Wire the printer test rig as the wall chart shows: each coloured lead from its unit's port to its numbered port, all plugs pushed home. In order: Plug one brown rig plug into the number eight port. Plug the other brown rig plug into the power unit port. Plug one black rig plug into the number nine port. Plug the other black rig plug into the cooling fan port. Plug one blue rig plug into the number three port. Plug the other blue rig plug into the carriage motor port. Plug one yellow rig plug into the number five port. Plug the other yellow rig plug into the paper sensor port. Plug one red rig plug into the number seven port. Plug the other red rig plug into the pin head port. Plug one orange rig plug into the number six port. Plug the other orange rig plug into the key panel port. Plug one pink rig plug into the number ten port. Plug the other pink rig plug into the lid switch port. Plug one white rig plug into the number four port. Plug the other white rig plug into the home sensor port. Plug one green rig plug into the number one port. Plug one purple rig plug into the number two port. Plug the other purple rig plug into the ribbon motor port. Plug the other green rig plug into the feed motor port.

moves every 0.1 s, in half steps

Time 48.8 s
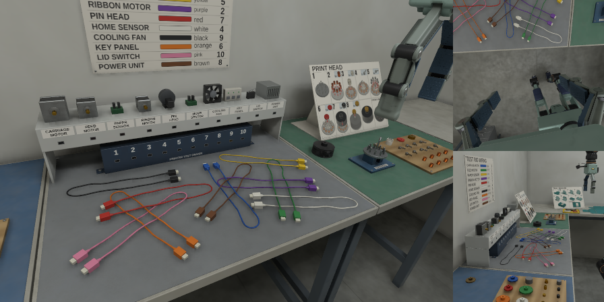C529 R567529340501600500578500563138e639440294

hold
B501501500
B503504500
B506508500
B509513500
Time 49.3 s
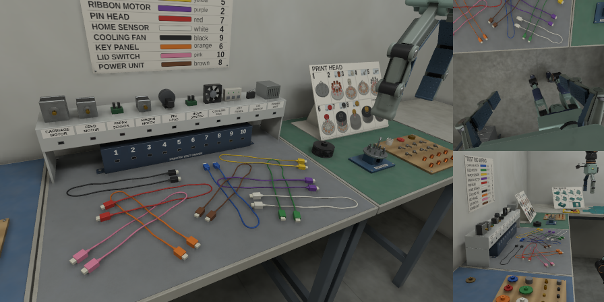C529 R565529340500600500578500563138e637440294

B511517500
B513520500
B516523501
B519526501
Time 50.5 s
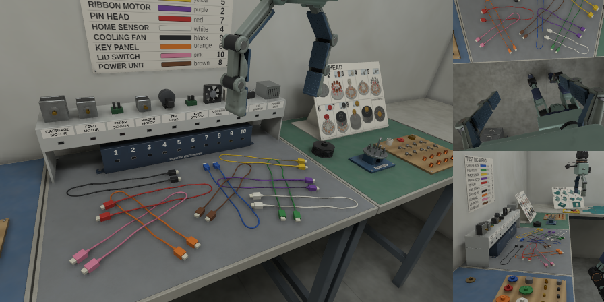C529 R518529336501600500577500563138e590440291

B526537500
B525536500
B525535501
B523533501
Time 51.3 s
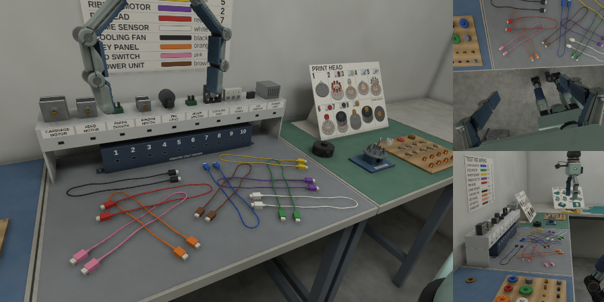C529 R482529333501600500577500563138e555440288

B513518500
B510515500
B507511500
B505507500
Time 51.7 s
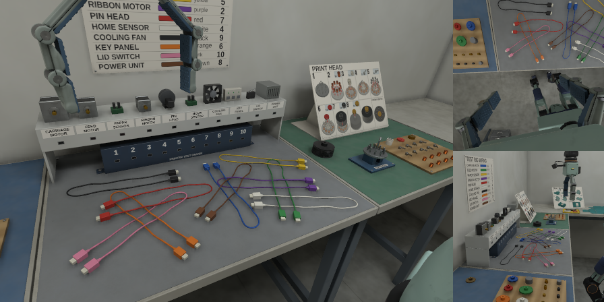C529 R474529333501600500577500563138e547440287

hold
hold
hold
hold
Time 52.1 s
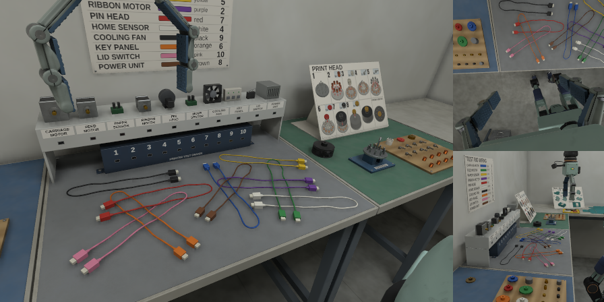C529 R474529333501600500577500563138e546440287

hold
R505490518504502504500
R511478538509504508500
R518464565514506511500
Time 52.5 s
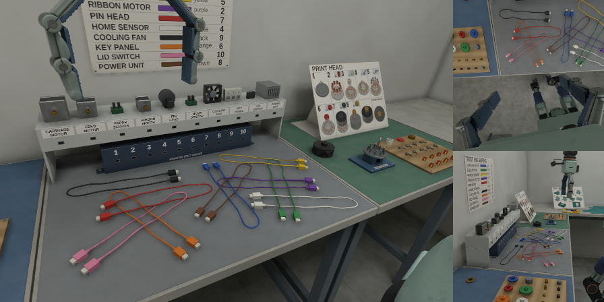C529 R475526338497600504578500562138e548440287

R519454587522510515500
R522452601524512518500
R525452610526512519500
R526456614529512519500
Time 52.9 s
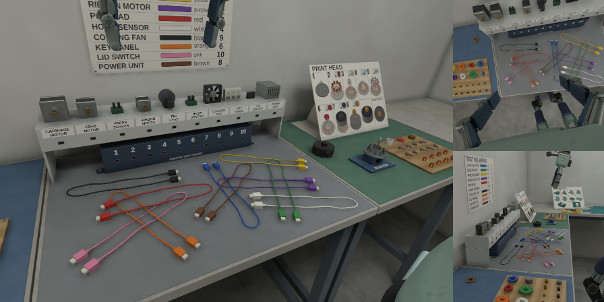C529 R480515362484596523584500555138e555439286

R524462614532512519500
R525470615532512519500
R524474617530512518500
R524480620533512518500
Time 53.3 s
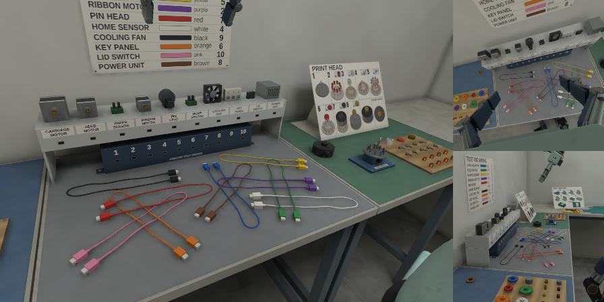C529 R486509387475585546588500547138e557439286

R522488613533512515500
R519492596529510514500
R514498580523508511500
R508500561517508508500
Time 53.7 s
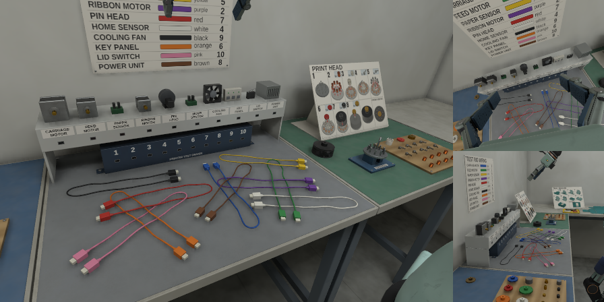C529 R490507407472573563591500541138e554439289

R504502540513506504500
R503502520509502503500
hold
R500500500
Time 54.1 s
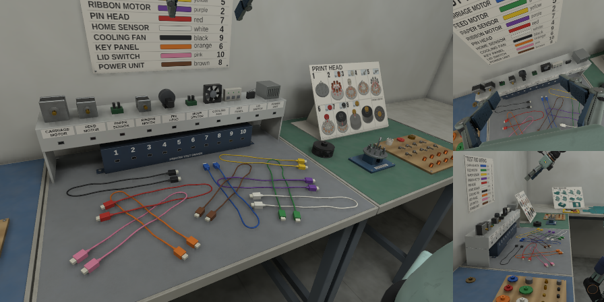C529 R491507411472569567592500539138e553439290

hold
hold
hold
R500500500500500500460
R500500500500500500460
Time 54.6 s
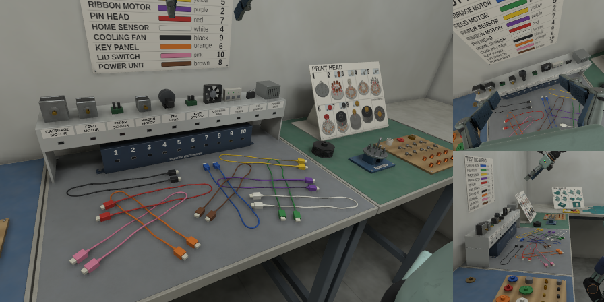C529 R490507411472569567592500539135e553439290

R500500500500500500460
R500500500500500500460
R500500500500500500460
R500500500500500500460
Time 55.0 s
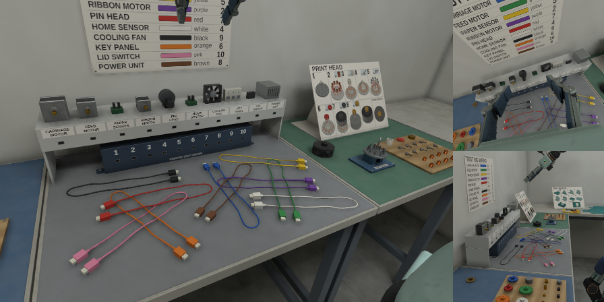C529 R490507411472569567592500539083e553439290

R500500500500500500460
R500500500500500500460
R500500500500500500464
hold
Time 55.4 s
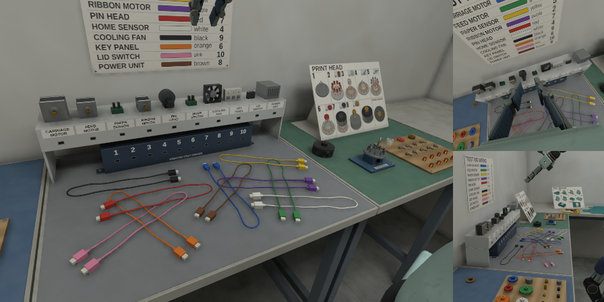C529 R490507411472569567592500539026e553439290

hold
hold
R500504500
R501520499
R501542496499498499500
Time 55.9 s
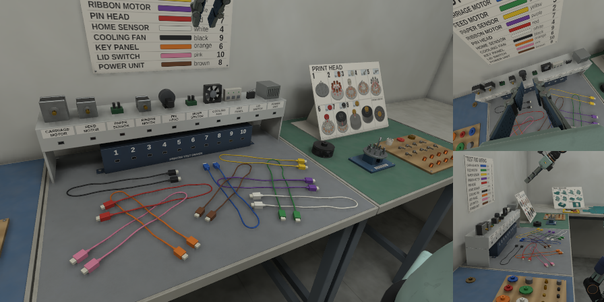C529 R491509411472569567592500539026e553439290

R503566491499488499500
R504582487496478499500
R510572487494474497500
R508552489496470496500
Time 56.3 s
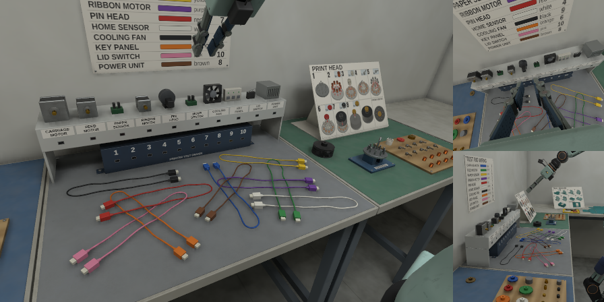C529 R492525409464571560586500551026e551440293

R504542487497468497500
R504544487494466497500e506504531
R505554483494454494500
R508562480493442493500
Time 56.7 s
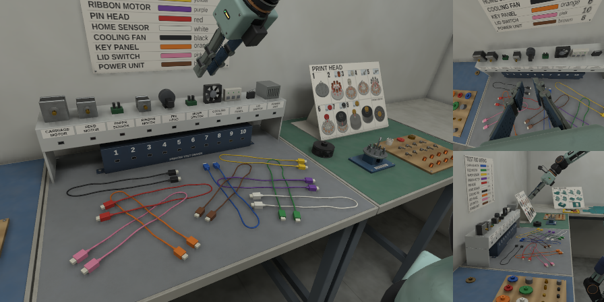C529 R493535405452575546569500573026e552441300

R507564476494436492500
R508562477496436490500
R507562476496434490500
R507560476497434489500
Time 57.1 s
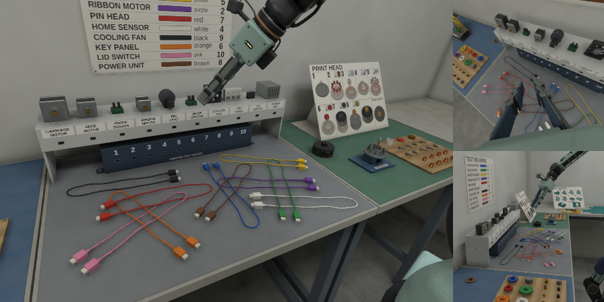C529 R494549400441579515526501596026e550446316

R504558476498436487500
R504558473500438489500
R502560474500436489500
R502558474503436489500
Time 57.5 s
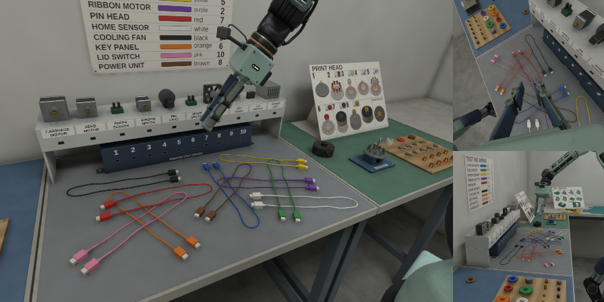C529 R495562394448584487478502598026e548455331

R501558473504438490500
R501560473505438491500
R499562475505440491500
R499564472508440491500e461536526
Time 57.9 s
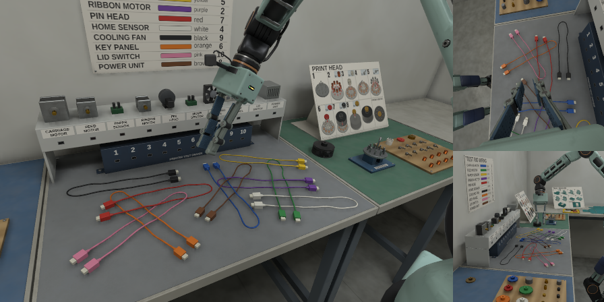C529 R495575389465588468435502576026e543464341

R498566473510442493500
R499568475508448494500
R501568482506462497500
R500562486503480497500
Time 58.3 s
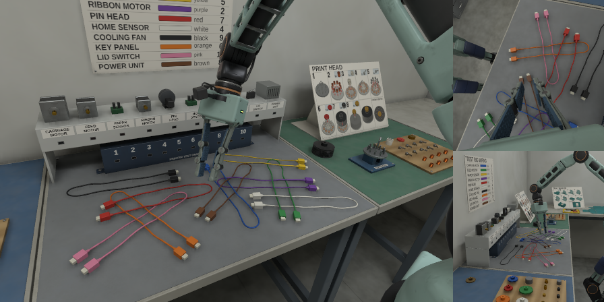C529 R495590383482591463411501546026e536472346

R500550492501492499500
R501536496
R503516500
hold
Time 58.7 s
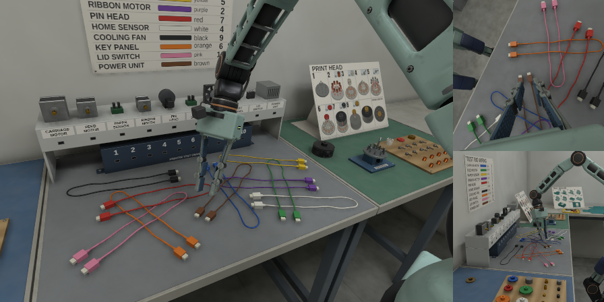C529 R495598382484591462410501543026e534475349

R500500500
hold
hold
R491504489
R484510476
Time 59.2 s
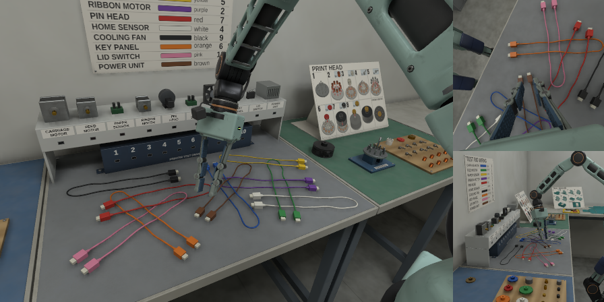C529 R495598381483591462410501543026e534475348

R477518464500502500500
R472524457501504501500
R475532462
R483536475
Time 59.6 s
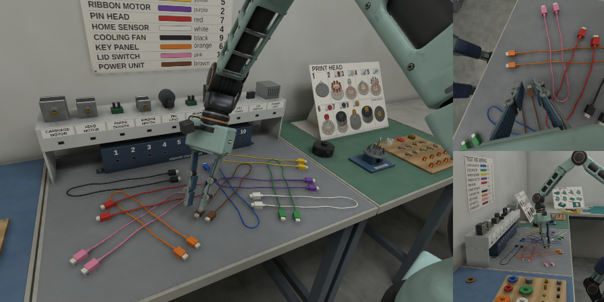C529 R489604373482591464410500545026e531475347

R493532487
R498522496
R503510508
R507504515
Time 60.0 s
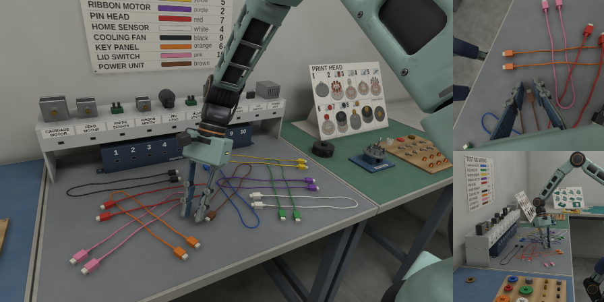C529 R489609372482591463410501545026e530477349

R510500518
R510498521e499506504
R510500521
R509502520
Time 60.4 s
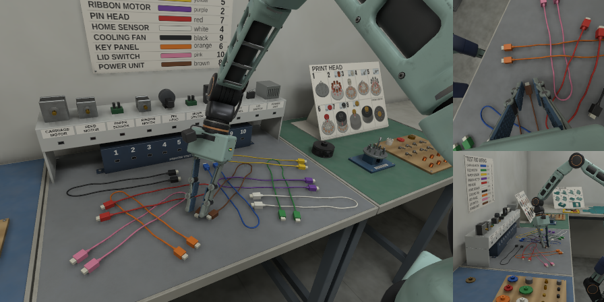C529 R491609376482591463410501545026e531479350

R509500520
R509500517
hold
hold
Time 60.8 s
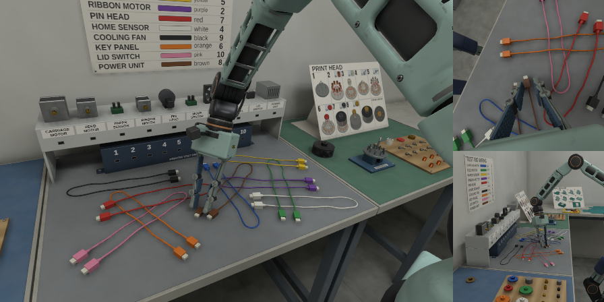C529 R493609379482591463410501545026e532480351

R500500500
hold
hold
R500500500500500500474
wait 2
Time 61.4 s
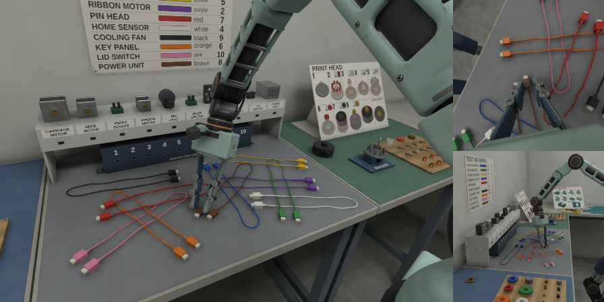C529 R493609380482591463410501545019e532480351

hold
hold
hold
R500490500
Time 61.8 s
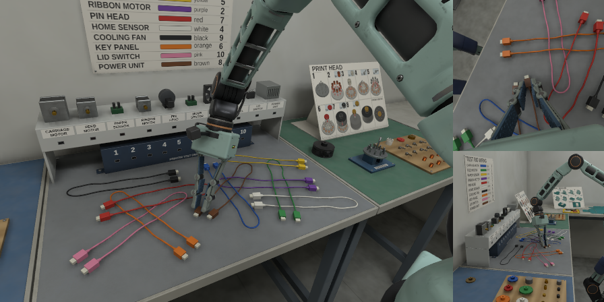C529 R493609379482591463410501545015e532480351

R500470500
R503450506500510500500
R507438515497528500500
R512438528497544500500
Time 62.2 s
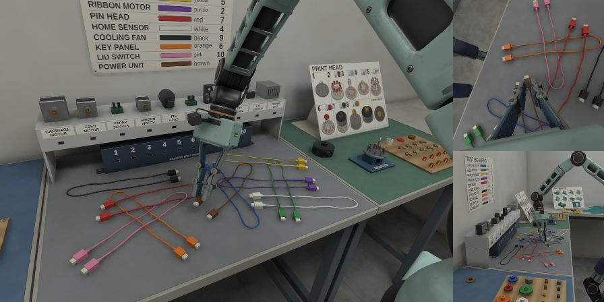C529 R493599381479591465415501553015e534474348

R518446539499556501500
R519458549499562501500
R520470555499562501500
R520476560500562500500e512484487
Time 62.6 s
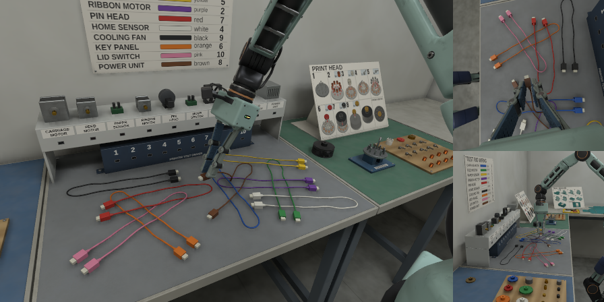C529 R497590391465591477447501585015e541468344

R521482565500564500500e507486490
R520488566500562500500e506492494
R523494569500562500500
R521498570501564501500
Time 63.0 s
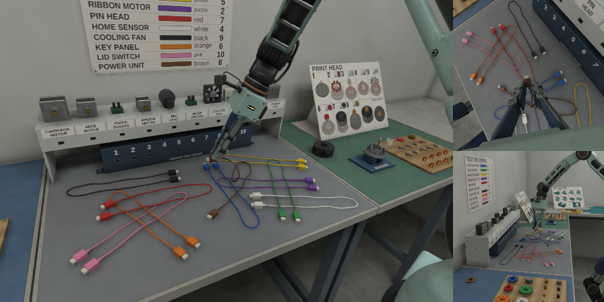C529 R502587406459591495492502600015e542466343

R518502570501564501500
R516508570500562500500
R513512570501562499500
R513516570503564500500
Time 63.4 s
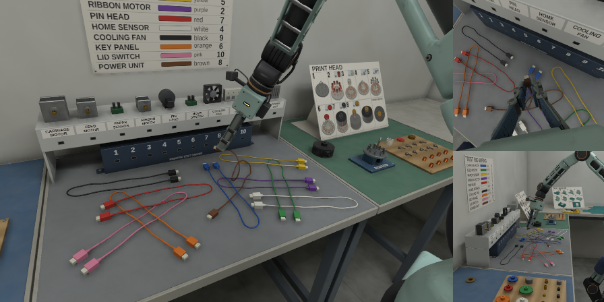C529 R506588421461591515540502592015e540468344

R508520569503562500500
R507528565503560500500
R503532561503560500500
R500532552501552501500e439540505
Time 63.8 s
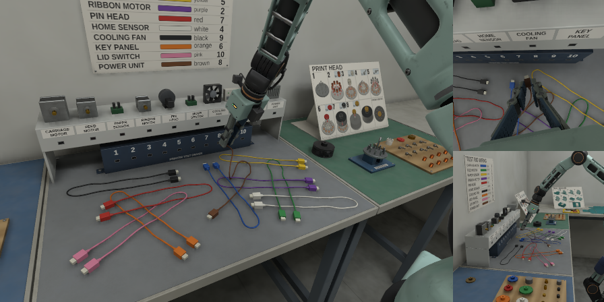C529 R508594436473591532577501564015e531474346

R495530543500542500500e441542504
R491526533501528499500
R491520527501514499500
R493514519
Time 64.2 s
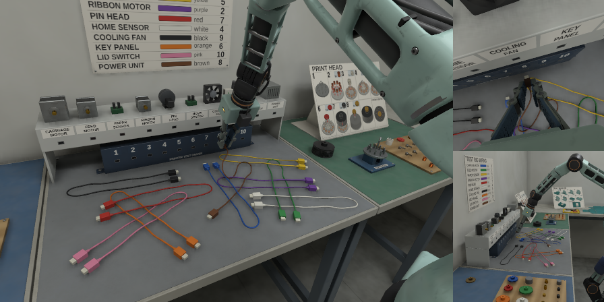C529 R507600444481591538590500545015e522482348

hold
hold
hold
R500500500
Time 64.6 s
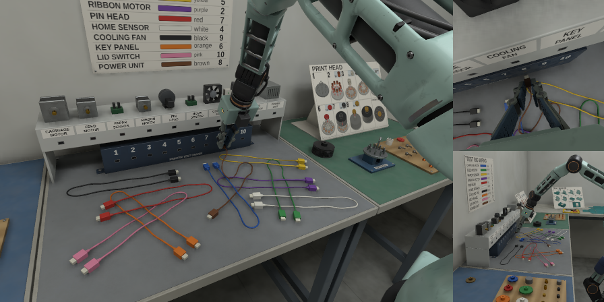C529 R506601445481591538590500544015e522483349

hold
hold
R497502506
R496502513501498499500
R496504513
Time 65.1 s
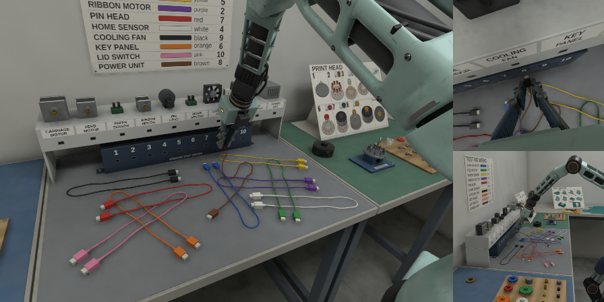C529 R506601446481591538589500545015e521485349

R493504510
R495504509
R495504509
R496504507
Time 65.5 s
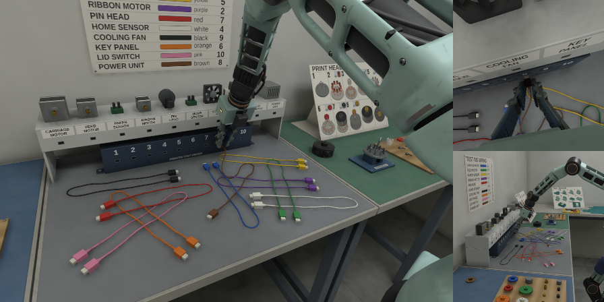C529 R505601448481591538589500545015e521487350

R496504507
hold
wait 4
R493504513
R490502516
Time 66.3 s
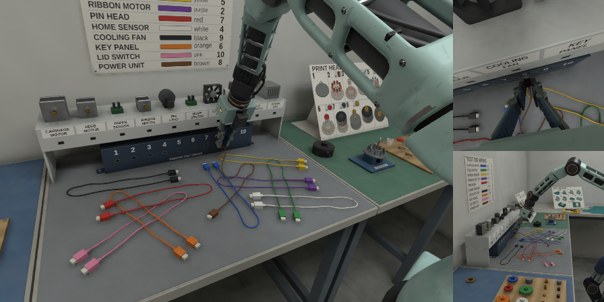C529 R505601448481591537589500545015e520487351

R489502520
R488502521
R488504521
R490504516
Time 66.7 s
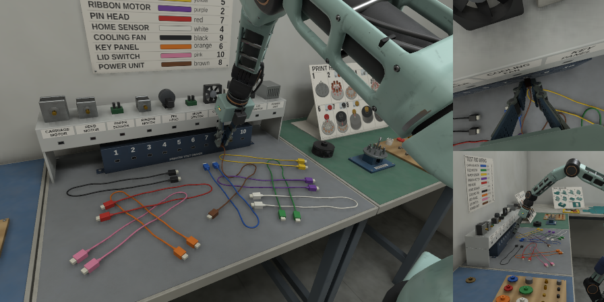C529 R504601450482591536589500545015e519489351

hold
hold
R495502509
R499500501
R500500497
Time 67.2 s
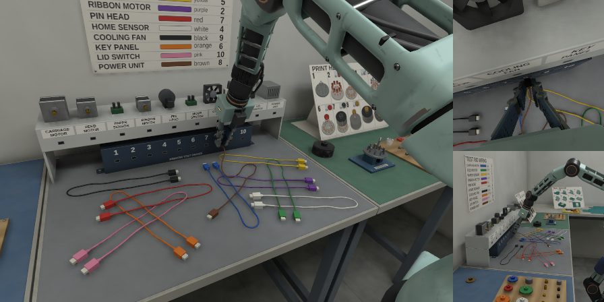C529 R504602450482591537589500545015e520488351

R501498496501500501500
R501498496
hold
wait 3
R503498494500500500511
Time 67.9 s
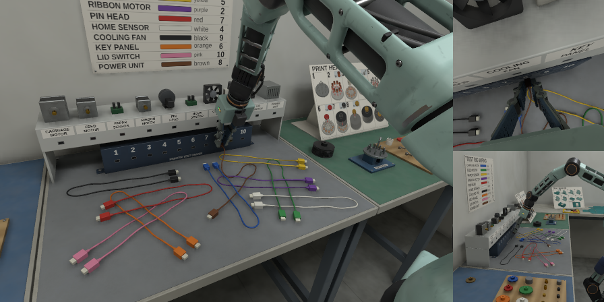C529 R504602450481590538589500545015e520487351

hold
hold
hold
R503494494
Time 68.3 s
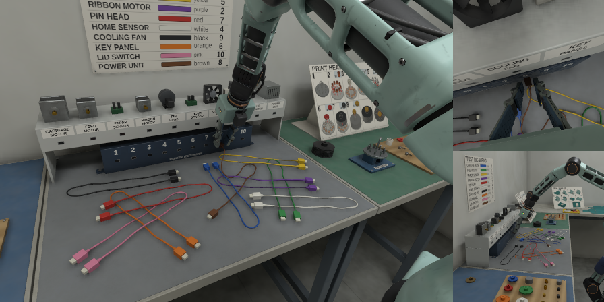C529 R505601449481590538589500545026e521487350

R510480481500498500500
R515472464499486499500
R522470451496466499500
R524474443496448499500
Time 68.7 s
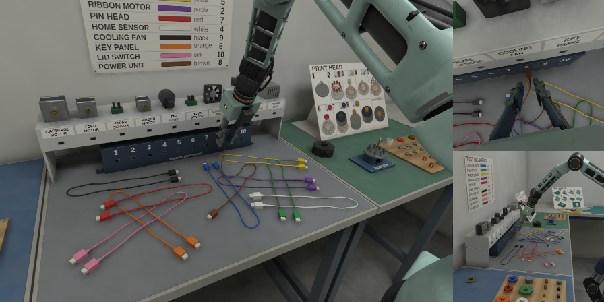C529 R507596442477591535583500556026e526478348

R523478436496440499500e562460496
R518480432496434496500e549468495
R513484432496434496500e541476495
R510488432496434496500
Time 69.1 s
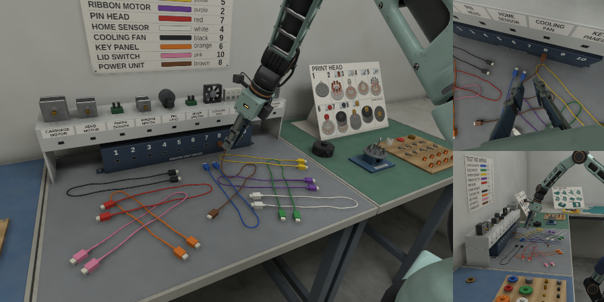C529 R511591427466592519548500588026e538470346

R506490433497434494500
R501492432497434494500
R497492431498434496500
R494496431498436496500
